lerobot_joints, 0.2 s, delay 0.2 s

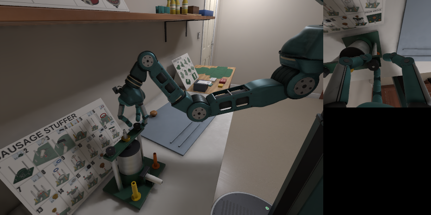R joints -25 67 76 17 -107 164, 583 262 1070, -1 -1 -100, -63 -78 1, 37, tips 0 -24 152, 21 12 152, -27 15 154. Torso joints 578. Base. Camera 236 674 1414, 43 -77 -47, -89 -46 -5
{"j1.pos": -25.2, "j2.pos": 66.8, "j3.pos": 76.4, "j4.pos": 16.6, "j5.pos": -106.6, "j6.pos": 164.1, "grip.pos": 25, "thumb_x.pos": 0.0, "thumb_y.pos": -24.1, "thumb_z.pos": 152.2, "index_x.pos": 21.4, "index_y.pos": 12.4, "index_z.pos": 152.2, "middle_x.pos": -26.8, "middle_y.pos": 15.5, "middle_z.pos": 154.3, "t1.pos": 577.9, "forward.pos": 0.0, "left.pos": 0.0, "turn_left.pos": 0.0}

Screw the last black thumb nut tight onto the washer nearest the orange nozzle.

{"j1.pos": -26.3, "j2.pos": 66.1, "j3.pos": 79.1, "j4.pos": 16.3, "j5.pos": -107.0, "j6.pos": 165.8, "grip.pos": 22, "thumb_x.pos": 0.0, "thumb_y.pos": -24.2, "thumb_z.pos": 152.3, "index_x.pos": 20.9, "index_y.pos": 12.6, "index_z.pos": 152.3, "middle_x.pos": -20.3, "middle_y.pos": 11.4, "middle_z.pos": 151.7, "t1.pos": 577.9, "forward.pos": 0.2, "left.pos": 0.0, "turn_left.pos": 0.3}
